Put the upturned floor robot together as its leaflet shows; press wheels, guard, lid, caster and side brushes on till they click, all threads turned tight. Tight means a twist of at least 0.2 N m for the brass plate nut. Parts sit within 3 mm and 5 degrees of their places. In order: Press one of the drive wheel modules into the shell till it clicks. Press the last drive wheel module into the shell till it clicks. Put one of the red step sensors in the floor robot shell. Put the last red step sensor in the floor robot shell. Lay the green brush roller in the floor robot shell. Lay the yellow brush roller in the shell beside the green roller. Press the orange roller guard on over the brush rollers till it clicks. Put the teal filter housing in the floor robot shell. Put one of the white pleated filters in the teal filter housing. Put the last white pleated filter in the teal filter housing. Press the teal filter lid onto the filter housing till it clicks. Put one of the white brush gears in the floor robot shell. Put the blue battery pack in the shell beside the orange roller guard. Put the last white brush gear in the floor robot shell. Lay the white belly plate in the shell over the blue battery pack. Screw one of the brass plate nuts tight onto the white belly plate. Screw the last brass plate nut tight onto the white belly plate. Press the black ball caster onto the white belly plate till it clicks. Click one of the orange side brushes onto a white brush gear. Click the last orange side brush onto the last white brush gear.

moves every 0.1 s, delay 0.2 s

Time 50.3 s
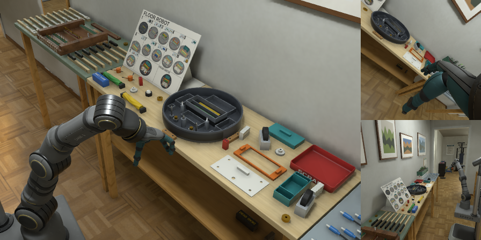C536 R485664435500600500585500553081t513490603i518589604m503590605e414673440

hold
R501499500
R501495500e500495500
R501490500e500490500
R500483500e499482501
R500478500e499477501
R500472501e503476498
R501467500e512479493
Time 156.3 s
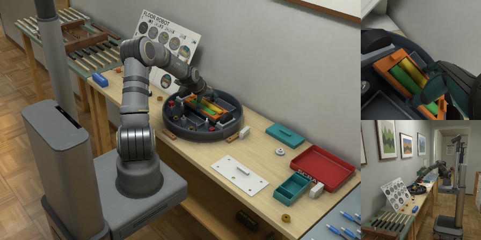C536 R530716571502600498576500565070t512499605i518581605m504582605e472623503

R501503499t500511501i500493501m500496500
R501504498t500499500i500501500m500501500
Rt500499500i500501500m500501500
Rt500499500i500501500m500502500
R501501499t500498500i500501500m500502500
R501495499t500495500i500504500m500505500
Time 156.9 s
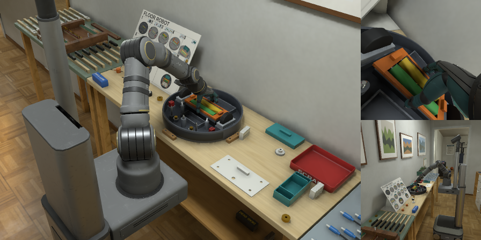C536 R530717571502600497576500565075t512497604i518584605m504584604e472623503

R501488499t500494499i500505499
R503475496500501500500
R508465489500504500500i499500500
R519464472500511500500i499500500m500500501
R530471455501518500500i500501500
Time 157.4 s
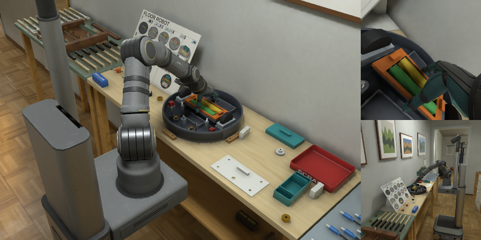C536 R530714571501600497576501565081t512491604i518588604m504588605e472622502

R538482441501523500500
R542491434500526500500
R544496431500527500500
R545498430500528500500
R545499430500528500500
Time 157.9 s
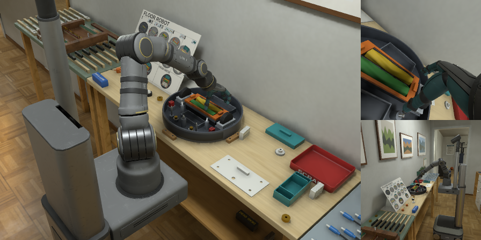C536 R540704554501600498588500547081t512490603i518588605m504589606e470615494

R545499430500528500500
R545500430500528499500
R545500430500527499500
R545500430500527499500
R545499430500527500500
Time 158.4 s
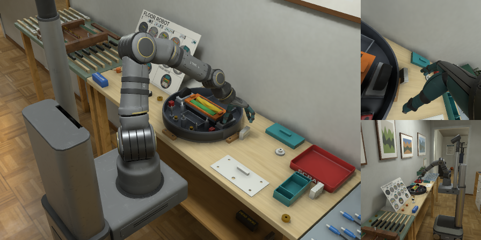C536 R558703527500600498599500511081t512490603i518588605m504588606e473614493

R545499430500528500500
R545499430500528500500
R545499430500528500500
R544500430500527500500
R544500430499527500500
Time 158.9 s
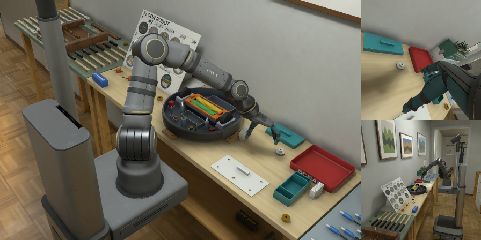C536 R575703500500600499597500474081t512490603i518588605m504588606e482617495

R544500430499527499500
R543502433500526499500
R539506438500524499500
R530512451500519500500
R520517467500513500500
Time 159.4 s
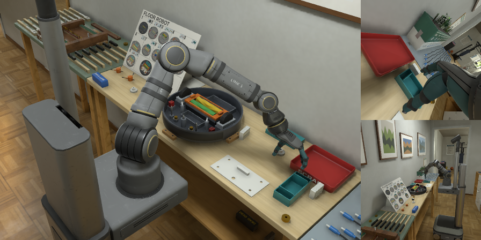C536 R593703473499600499581500441081t512490603i518588605m504588606e499624496

R511516482
R505513492500503499500
hold
hold
hold
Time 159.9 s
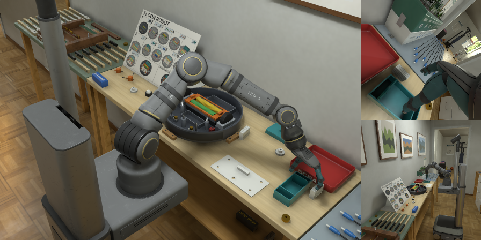C536 R601708460499600499569500428081t512490603i518588605m504588606e511631494

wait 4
R500500501
hold
hold
hold
R500501500t500507501i500497500m500498499
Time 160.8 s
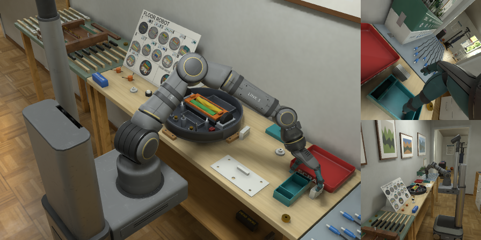C536 R601709460499600499569500427081t512490603i518588605m504588606e511632494

R499502500t500513501i500492500m500492499
R499505500t500515501i500489500m500489500
R499508500t500513500m500487500
R498512500t500512500i500491499m500487500
R498515499501500500500t500514500i500488500m500488500
R498517499t500515500i500487500m500488500
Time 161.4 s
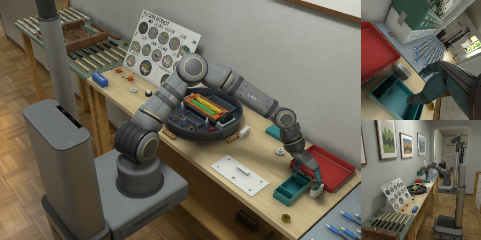C536 R601711460499600499569500428057t512506604i518576605m504576605e511632495

R499518500t500512500i500488500m500488500
R500517500t500503500i500488500m500488500
R500515500t500503500i500495500m500495500
R500512500t500502500i500495500m500495500
R500510500t501505499m500499500
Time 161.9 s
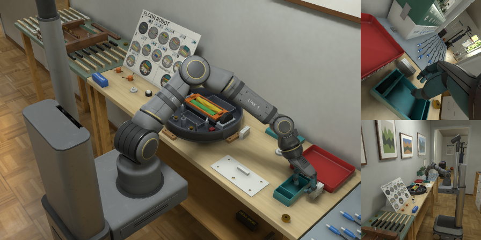C536 R600718460499600500569500428024t512521605i518558605m504558605e512634495

R500507500t502515495i500490497m500495498
Rt500502500i500498500m500499500
R500502500t501510497i500493498m500496499
R500501500t499493502i500504501m500501501
hold
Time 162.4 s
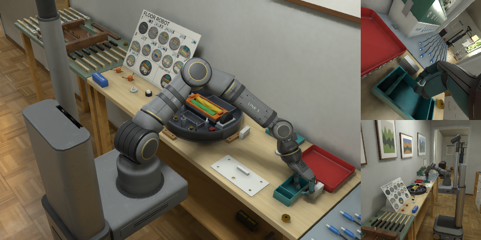C536 R600721460499600500569500428010t513530603i518551604m504554604e514636496

hold
Ri500502501
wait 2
R501501499t500504500i500495500m500495500
hold
Rt500504500i500494500
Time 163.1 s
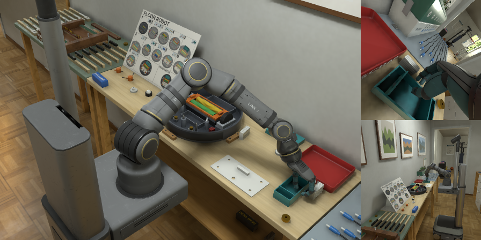C536 R600721460499600500569500428018t513524604i518554605m504555605e514637496

Rt500504500i500495500m500495500
Ri500495500m500495500
Rt500504500i500494500m500495500
Rt500504500i500494500m500495500
Rt500504500m500496500
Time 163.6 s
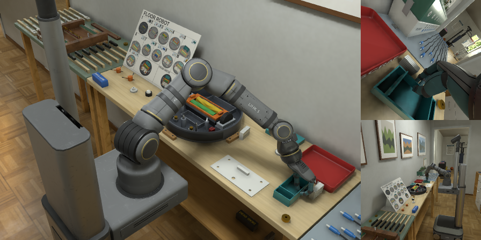C536 R600722460499600500569500428005t513530604i518547606m504547605e514637495

Rt500502499m500499499
Rt501509496i499494497m500498498
Rt502515494i499491496m500497498
Rt502517494i499491496m500496498
R500499499t502518493i499491496m500495498
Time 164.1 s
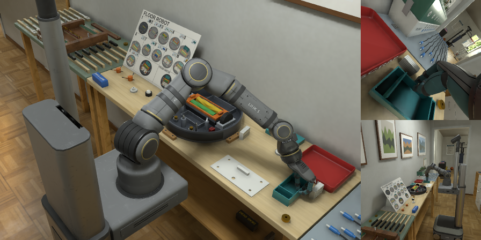C536 R600721460499600500569500428000t513531604i518542606m504544605e514637495

R500494499
R500486500t503517494
R500472501
R500458504500499499500
R498449518500495499500
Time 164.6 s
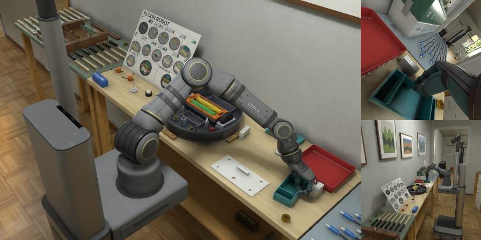C536 R600720460499600500569500428000t512532604i518542605m503544605e514636495

R496447535500490499500
R493459556500484499500
R491474570500480499500
R489488578500477499500
R487495582500476498500
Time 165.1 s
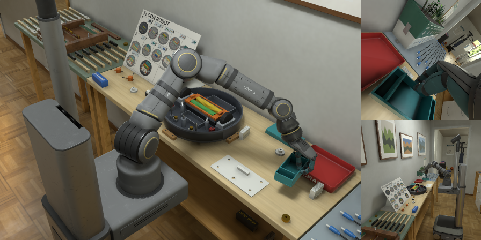C536 R599703469501600500575499434000t513532604i518542606m503544605e505627495

R485499583500475498500
R483500583500474498500
R481500582500474498500
R478500581500474498500
R475500581500474498500
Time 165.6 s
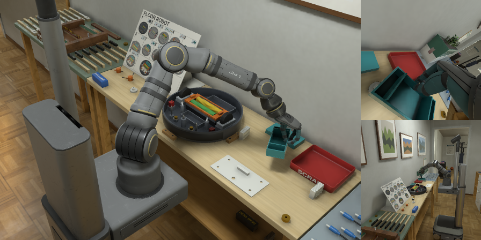C536 R594700500503600500592497461000t513532604i518542606m503544605e495625499

R473499581500474498500
R470499579500473498500
R468500578499473498500
R465500576499473498500
R462500575499473498500
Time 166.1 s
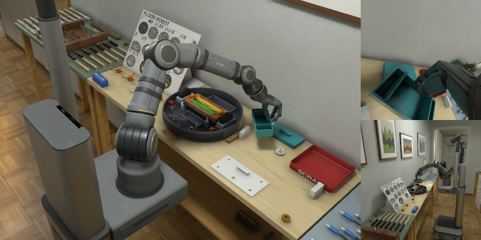C536 R585700532506600501600494495000t513532604i518542606m503544605e488625502

R460499574499473498500
R457499572499473498500
R455499570499473498500
R453501568499473498500
R453506565499474498500
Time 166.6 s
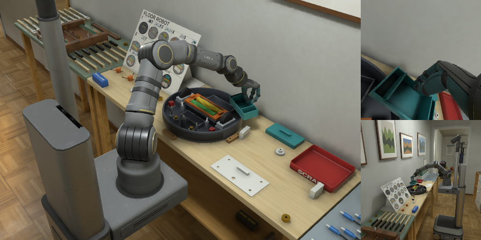C536 R570700561509600501595491531000t513532604i518542606m503544605e484626505

R457512559499476498500
R468520543499482498500
R480525526t502517493
R491523511
R497517504500498500500
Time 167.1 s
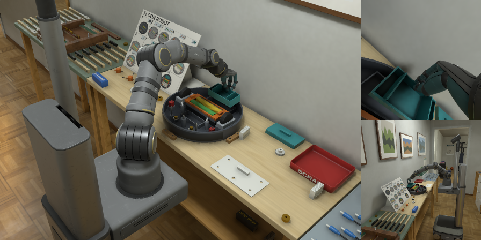C536 R553703586511599502579490561000t513532604i518542606m503544605e483631509

hold
hold
hold
hold
hold
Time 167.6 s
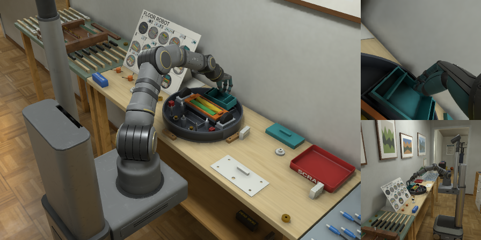C536 R550710589512599502576490565000t513532604i518542606m503544605e483635512

hold
hold
R501499498
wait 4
R501500499500501501500
R501502499499503501500
R501504499498504501500
R501506500
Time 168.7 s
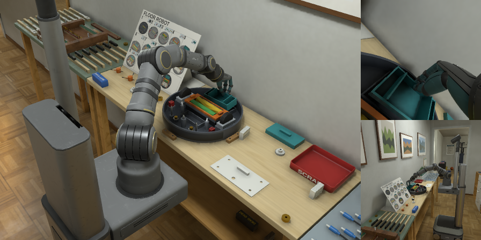C536 R550710589511599502576490564000t513532604i518542606m503544605e483634512

R501506499
R501504499
R500503500
R499501501
R497500502
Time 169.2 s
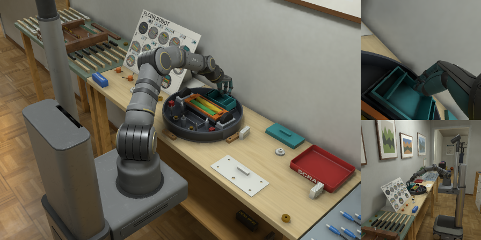C536 R550712589511599500578491562000t513532604i518542606m503544605e483636513

R497499500
R497500499500500502500
R500501498499500503500
R502503499499500505500
R503504500498500506500
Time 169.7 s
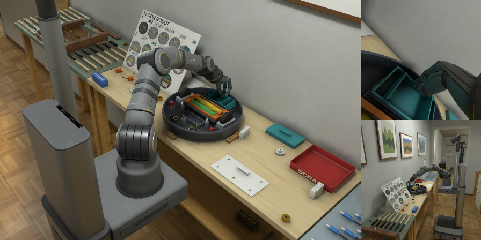C536 R549713589511599500578492562000t513532604i518542606m503544605e482637513

R504505500498500507500
R504504500498500508500
R504504500
R503505499499500505500
R502505499
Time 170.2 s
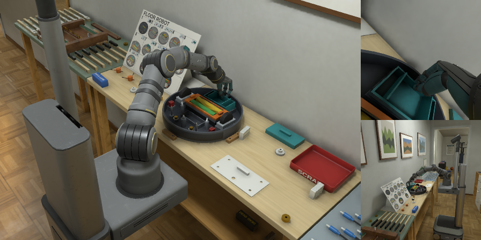C536 R550714589503600498578499562000t513532604i518542606m503544605e487638513

R502506499
R502505499
R501505499
R501505499
R500505499
